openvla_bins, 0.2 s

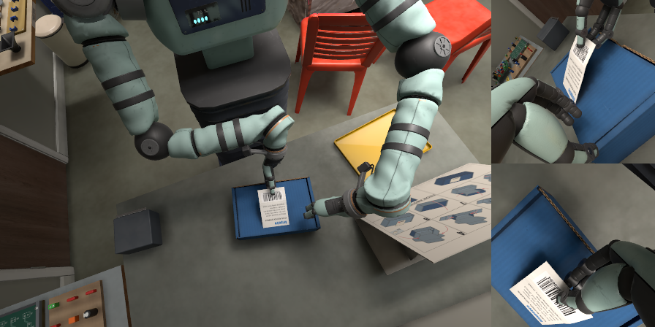R 75 77 682, 13 99 7, -6 -6 100, 0, tips 13 35 105, 18 45 105, 3 43 105. L 200 129 646, 11 36 93, 98 -17 -5, 33, tips 13 -17 104, 18 -62 105, 3 -62 105. Base. Camera 803, -11 -36 -93

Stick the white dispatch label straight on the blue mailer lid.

129 129 138 136 127 128 0 128 128 128 128 128 128 128 128 128 112 128 132 128 128 128 106 128 128 128 128 128 128 128 128 128 128 128 128
